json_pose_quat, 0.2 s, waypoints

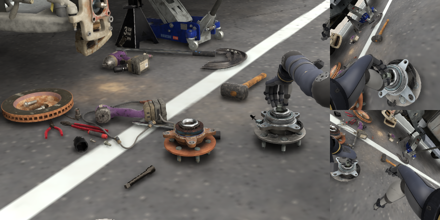R 592 -241 364, 0 0 -100, 100 0 0, 96, tips 15 -12 123, 21 106 124, 4 106 125, -13 107 122, -28 104 102. L 690 -56 152, -1 0 -100, -85 53 1, 16, tips 16 -30 124, 21 -60 125, 4 -62 125, -12 -56 122, -27 -58 109. Camera -196 1280 853, 68 -60 -41, -68 -73 -5
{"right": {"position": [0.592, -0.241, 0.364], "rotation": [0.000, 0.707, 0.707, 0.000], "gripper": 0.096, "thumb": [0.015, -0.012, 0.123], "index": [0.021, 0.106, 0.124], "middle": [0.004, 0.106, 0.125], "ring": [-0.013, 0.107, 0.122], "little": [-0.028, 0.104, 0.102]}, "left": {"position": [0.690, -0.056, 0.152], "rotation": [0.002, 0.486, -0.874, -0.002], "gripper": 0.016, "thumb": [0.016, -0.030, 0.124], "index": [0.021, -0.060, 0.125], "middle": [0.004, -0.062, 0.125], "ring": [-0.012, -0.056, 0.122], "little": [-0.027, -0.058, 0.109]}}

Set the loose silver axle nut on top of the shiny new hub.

{"left": {"position": [0.690, -0.056, 0.143], "rotation": [0.000, 0.487, -0.873, 0.000], "gripper": 0.002, "thumb": [0.016, -0.037, 0.123], "index": [0.020, -0.055, 0.123], "middle": [0.005, -0.058, 0.123]}}
